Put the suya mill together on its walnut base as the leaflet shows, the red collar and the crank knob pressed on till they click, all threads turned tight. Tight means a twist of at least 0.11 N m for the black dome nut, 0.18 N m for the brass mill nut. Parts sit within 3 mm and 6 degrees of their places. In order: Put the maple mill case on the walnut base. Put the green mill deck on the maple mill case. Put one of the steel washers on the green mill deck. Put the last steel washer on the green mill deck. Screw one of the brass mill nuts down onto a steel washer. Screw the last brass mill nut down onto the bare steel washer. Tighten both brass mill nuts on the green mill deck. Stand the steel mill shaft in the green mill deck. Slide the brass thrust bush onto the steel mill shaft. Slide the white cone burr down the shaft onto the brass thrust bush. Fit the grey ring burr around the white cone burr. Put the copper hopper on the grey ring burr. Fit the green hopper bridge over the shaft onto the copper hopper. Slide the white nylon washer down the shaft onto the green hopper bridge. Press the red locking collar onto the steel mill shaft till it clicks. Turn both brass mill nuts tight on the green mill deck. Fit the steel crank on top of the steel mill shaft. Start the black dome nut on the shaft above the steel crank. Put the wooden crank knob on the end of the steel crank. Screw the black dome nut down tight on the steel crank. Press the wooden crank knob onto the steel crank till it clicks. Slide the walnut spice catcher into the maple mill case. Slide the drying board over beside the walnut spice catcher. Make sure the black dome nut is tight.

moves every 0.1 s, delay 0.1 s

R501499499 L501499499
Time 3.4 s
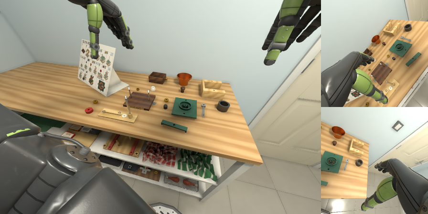C542 R557518310500600500557500582096t515488623i521606624m504606625r487607622l472604602e587495232 L468523333499600501442500419096t515512623i521394624m504394625r487393622l472396602e396517288 E536541

R501497499 L501496499
R501490499e499491501 L501489499e500491500
R501481499e499482501 L501481499e500483500
R501475499e498478500 L501475499e500478500
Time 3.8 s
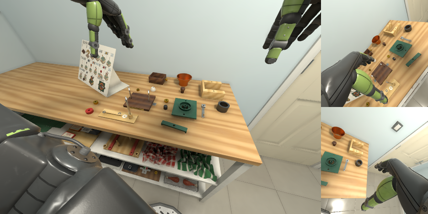C542 R557517310500600500557500582096t515488623i521606624m504606625r487607622l472604602e587496232 L468522333500600500442500419096t515512623i521394624m504394625r487393622l472396602e396517288 E536541

R501476499e498479501 L501476499e501478500
R500478499e499479501 L501477499e500479500
R500479499e500479500 L501479499e500480500
R501482499e501480500 L501481499e499482501
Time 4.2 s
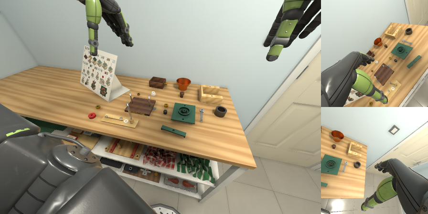C542 R557516310500600500557500582096t515488623i521606624m504606625r487607622l472604602e586496232 L468521333500600501442500419096t515512623i521394624m504394625r487393622l472396602e397516288 E536541

R501488499e503483500 L501487499e497487502
R501495499
hold
hold
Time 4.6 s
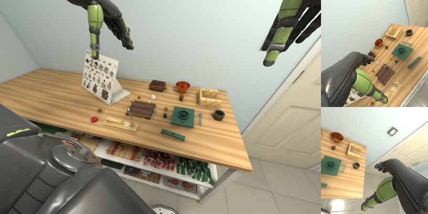C542 R557518310500600500557500582096t515488623i521606624m504606625r487607622l472604602e587495232 L468524333500600500442500419096t515512623i521394624m504394625r487393622l472396602e396517288 E536541

hold
hold
hold
R500500498500500501500
R497502498500500503500
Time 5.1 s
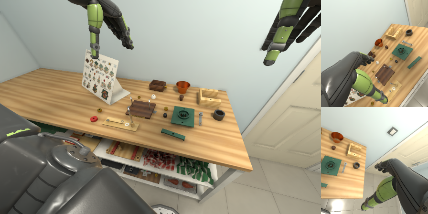C542 R557518310500600500557500582096t515488623i521606624m504606625r487607622l472604602e587495232 L468523333500600500442500419096t515512623i521394624m504394625r487393622l472396602e396517288 E536541

R493504499500500505500
R489506499499500507500e498500501
R486508498498500509500e498499500
R482509497498500512500e500500501
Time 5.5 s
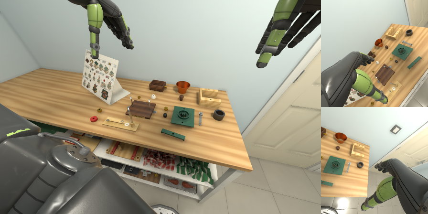C542 R553520310493600499557505582096t515488623i521606624m504606625r487607622l472604602e588496232 L468523333500600500442500419096t515512623i521394624m504394625r487393622l472396602e396516288 E536541

R479510496497501514500e501501502
R476511495496502516500e501502502
R473511494495502518500e501502502
R470510493494503521500e501502502
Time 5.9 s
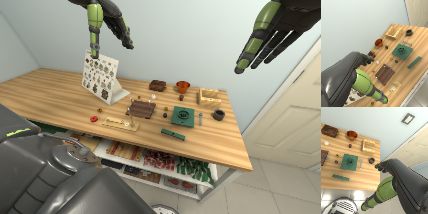C542 R543525309472596495556521580096t515488623i521606624m504606625r487607622l472604602e588496233 L468523333500600500442500419096t515512623i521394624m504394625r487393622l472396602e396516288 E536541

R467508491493505523500e502503502
R465506489491507524500e502503503
R464504488489508526500e502503503
R463501488486509527500e502503503
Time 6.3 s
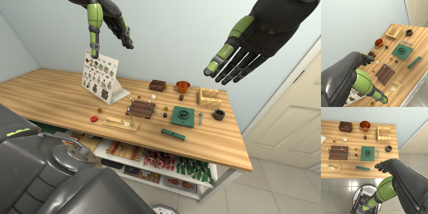C542 R527528305442580487550548572096t515488623i521606624m504606625r487607622l472604602e589497233 L468523333500600500442500419096t515512623i521394624m504394625r487393622l472396602e396516288 E536541

R463498488484511528500e502503504
R464494489481513529500e502504503
R467489490478515530500e503504503
R469486492475517530500e503504503
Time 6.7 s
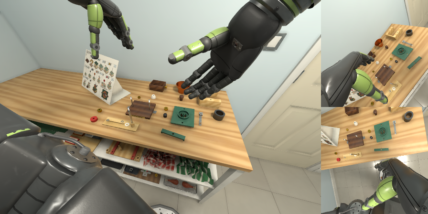C542 R509526300412545485533581549096t515488623i521606624m504606625r487607622l472604602e590499234 L468523333500600500442500419096t515512623i521394624m504394625r487393622l472396602e396516288 E536541

R472482496473518530500e503504504
R475478502471519531500e502506505
R478474510469520531500e501506507
R483474516467520531500e500506508
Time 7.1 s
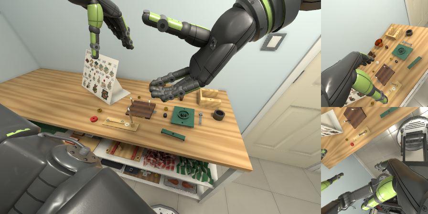C542 R496517300400497503497600506096t515488623i521606624m504606625r487607622l472604602e591501236 L468523333500600501442500419096t515512623i521394624m504394625r487393622l472396602e396516288 E536541

R489476521465521531500e500505507
R496481526462521530500e500506507
R502487529459521529500e500506508
R506495531457521528500e501506508
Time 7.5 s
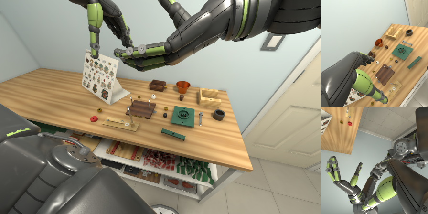C542 R491506311417467544449578463096t515488623i521606624m504606625r487607622l472604602e591503239 L468523333500600500442500419096t515512623i521394624m504394625r487393622l472396602e396516288 E536541

R510504531456520527500e500506508
R512512530455519526500e500507507
R513520528455519525500e500507508
R514527524454518524500e500506507
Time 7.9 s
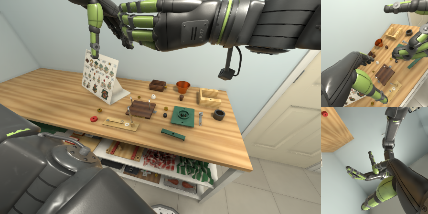C542 R496508327449485585414518451096t515488623i521606624m504606625r487607622l472604602e591505242 L468523333500600500442500419096t515512623i521394624m504394625r487393622l472396602e396516288 E536541

R514533519454518523500e500506507
R512537515456518521500e499507508
R509531520464519515500e493506514
R507524525472519507500e488509519
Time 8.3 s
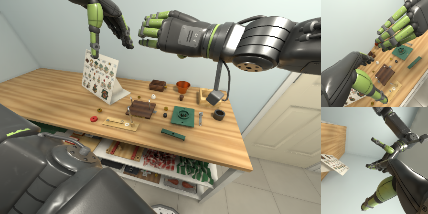C542 R502525337471535589409462485096t515488623i521606624m504606625r487607622l472604602e591508245 L468523333500600500442500419096t515512623i521394624m504394625r487393622l472396602e396516288 E536541

R504522523476517502500e486509520
R503521517477515501500e485509519
R501522509477513501500e484509517
R499523502477511501500e485508515
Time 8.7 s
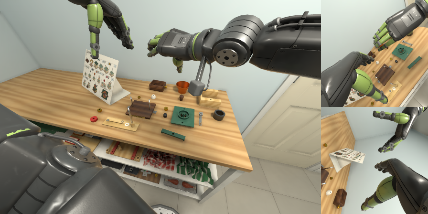C542 R504538346490568573413458526096t515488623i521606624m504606625r487607622l472604602e586512253 L468523333500600500442500419096t515512623i521394624m504394625r487393622l472396602e396516288 E536541

R497522496477509501500e485508515
R495520492478507500500e485508514
R494518489480505500500
R493516487481503500500
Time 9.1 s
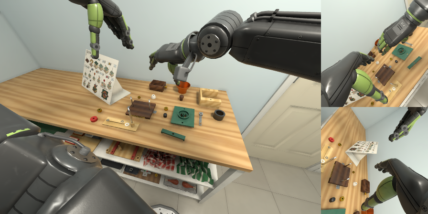C542 R503549345498589546419472551096t515488623i521606624m504606625r487607622l472604602e580516259 L468523333499600500442500419096t515512623i521394624m504394625r487393622l472396602e396516288 E536541

R494513486482502500500
R493511485484501500500
R494509485486501500500
R494506485487500500500
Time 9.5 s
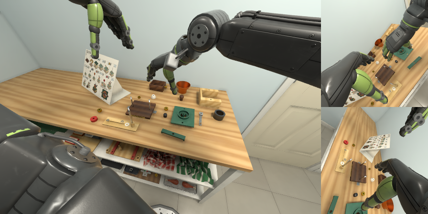C542 R500556338499598520421487559096t515488623i521606624m504606625r487607622l472604602e575519263 L468523333500600500442500419096t515512623i521394624m504394625r487393622l472396602e396516288 E536541

R495504487489499500500
R497503490492499500500
R499501493495500500500e496505504
R501499496e498504503
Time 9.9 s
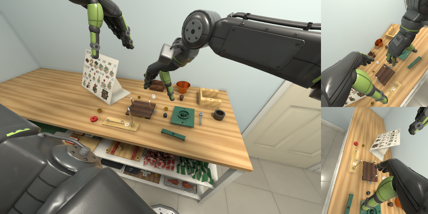C542 R498558332499600503420498560096t515488623i521606624m504606625r487607622l472604602e572520265 L468523333500600500442500419096t515512623i521394624m504394625r487393622l472396602e396516288 E536541

R502499498499500499500
hold
hold
hold
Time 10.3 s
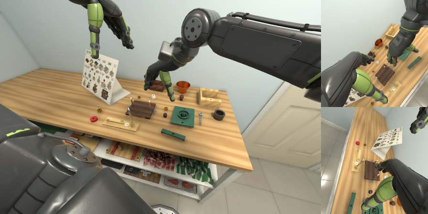C542 R498558332500600500420500560096t515488623i521606624m504606625r487607622l472604602e572521265 L468523333500600500442500419096t515512623i521394624m504394625r487393622l472396602e396516288 E536541

hold
hold
R501498497
hold
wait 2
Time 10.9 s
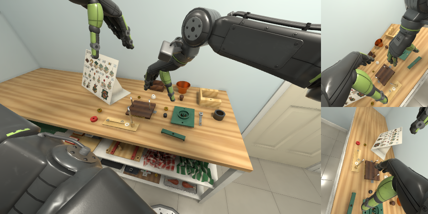C542 R499558331500600500420500560096t515488623i521606624m504606625r487607622l472604602e572521265 L468523333500600500442500419096t515512623i521394624m504394625r487393622l472396602e396516288 E536541

B502500500
B512499498
B526498495
B536498493
B539498493
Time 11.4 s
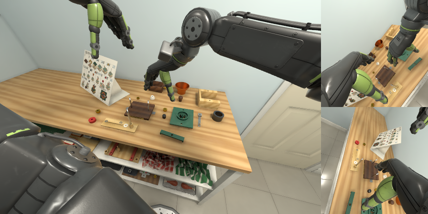C542 R499558332501600501420500560096t515488623i521606624m504606625r487607622l472604602e574521268 L469523333500600501442501419096t515512623i521394624m504394625r487393622l472396602e398516290 E536541

B533498494
B520499496
hold
hold
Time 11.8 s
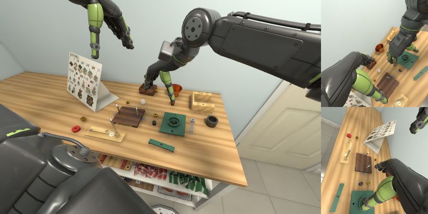C542 R498559331499600499420500560096t515488623i521606624m504606625r487607622l472604602e570521262 L468524332499600499442499419096t515512623i521394624m504394625r487393622l472396602e394516285 E536541

L495497492
hold
hold
hold
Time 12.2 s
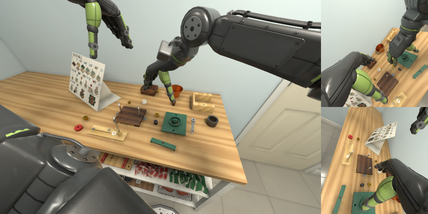C542 R499558331500600501420500560096t515488623i521606624m504606625r487607622l472604602e573521267 L468523333500600501442501419096t515512623i521394624m504394625r487393622l472396602e397517289 E536541

hold
hold
hold
hold
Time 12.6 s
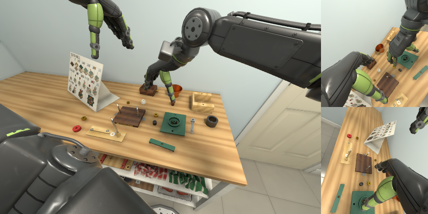C542 R499558331500600500420500560096t515488623i521606624m504606625r487607622l472604602e572521265 L468523333499600500442500419096t515512623i521394624m504394625r487393622l472396602e396516287 E536541

R514498490500503500500 L501499499
R528498483500506500500
R538497477500509501500
R541497472500510501500e536487471
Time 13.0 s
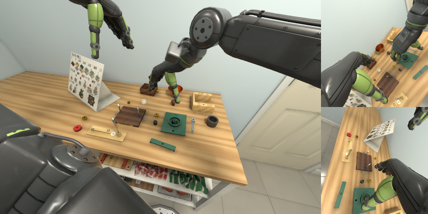C542 R504558328500600500423500564096t515488623i521606624m504606625r487607622l472604602e579520262 L468523333500600500442500419096t515512623i521394624m504394625r487393622l472396602e397516288 E536541

R542496470500510500500e535486467
R541496470500510499500e532490466
R540496471499510500500e530494465
R541497472499510500500e529496463
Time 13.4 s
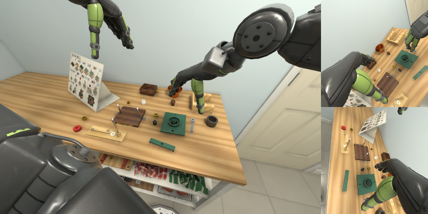C542 R522557316500600501434499575096t515488623i521606624m504606625r487607622l472604602e595515247 L468523333500600500442500419096t515512623i521394624m504394625r487393622l472396602e396516288 E536541

R542496472499510500500e527498462
R542496471500510500500e525500460
R542497471500510500500e523503459
R542496471499509499500e521505459
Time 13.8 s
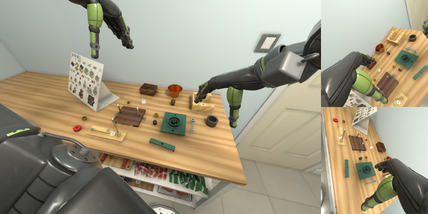C542 R541556304499600501447499585096t515488623i521606624m504606625r487607622l472604602e608514230 L468523333500600500442500419096t515512623i521394624m504394625r487393622l472396602e396516288 E536541

R542496471499509499500e518507459
R542497472500510500500e516509458
R542497472500510500500e514511458
R541497472499510500500e511512459
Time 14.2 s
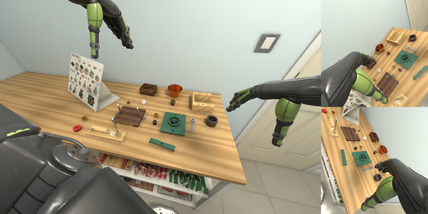C542 R559555292499600501460499592096t515488623i521606624m504606625r487607622l472604602e617517211 L468523333500600500442500419096t515512623i521394624m504394625r487393622l472396602e396517288 E536541

R538497474499509500500
R535497476500508500500
R530497480500507499500
R525498483499506499500
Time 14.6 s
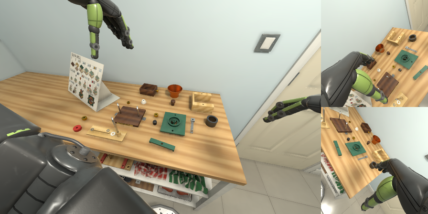C542 R576554281499600501473499596096t515488623i521606624m504606625r487607622l472604602e621524194 L468523333500600500442500419096t515512623i521394624m504394625r487393622l472396602e396517289 E536541

R520498486499505500500
R515498490500504500500
R508499494
R503499498
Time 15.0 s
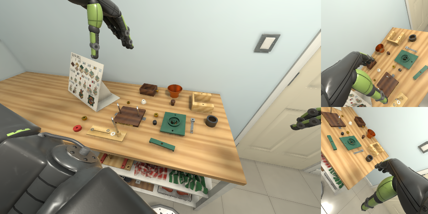C542 R585553275499600500481500598096t515488623i521606624m504606625r487607622l472604602e622528186 L468523333500600501442500419096t515512623i521394624m504394625r487393622l472396602e396517289 E536541

hold
hold
hold
hold
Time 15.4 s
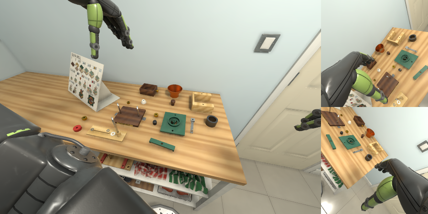C542 R586553275500600500481500598096t515488623i521606624m504606625r487607622l472604602e622529186 L468523333500600501442500419096t515512623i521394624m504394625r487393622l472396602e396517289 E536541

R500500500
hold
R500500500
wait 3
L498500501499499499500
L496501505498498497500
L493503510498496495500
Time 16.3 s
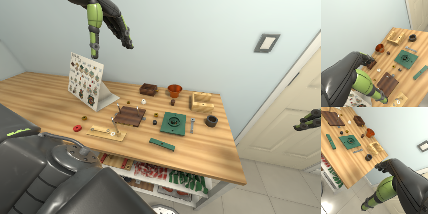C542 R586553275500600500481500598096t515488623i521606624m504606625r487607622l472604602e622529186 L468523334500600500442500418096t515512623i521394624m504394625r487393622l472396602e395517289 E536541

L490506514497495493500
L488509517495494491500e493519507
L488512520493493490500e493522508
L489516523492492489500e494527512
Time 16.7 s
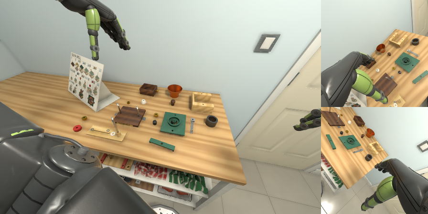C542 R586553275500600500481500598096t515488623i521606624m504606625r487607622l472604602e622529186 L464526339511599495448501414096t515512623i521394624m504394625r487393622l472396602e393524292 E536541

L491521527491492488500e496531516
L494525529490492488500
L499529530489493489500
L507533531487494489500e507537525
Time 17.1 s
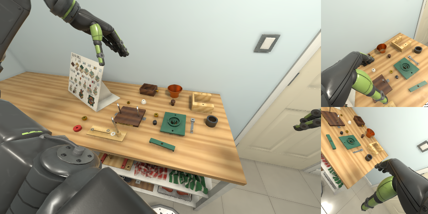C542 R586553275500600500481500598096t515488623i521606624m504606625r487607622l472604602e622529186 L461534351530594484459498409096t515512623i521394624m504394625r487393622l472396602e391538298 E536541

L516537531486494490500e513536529
L526539529486496492500e519535531
Re500499499 L537539526487497494500e525532533
L547537522488499496500e531527534
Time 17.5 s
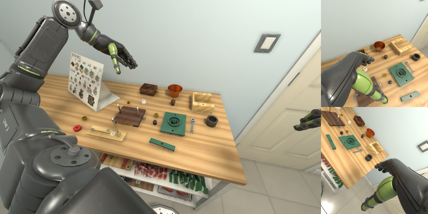C542 R586553275500600500481500598096t515488623i521606624m504606625r487607622l472604602e622529186 L467550364547583468465484408096t515512623i521394624m504394625r487393622l472396602e397553311 E536541

L556534517489500499500e537521534
L563533512490501502500e542514533
L567528507492502504500e546507531
L570523501495502507500e550499529
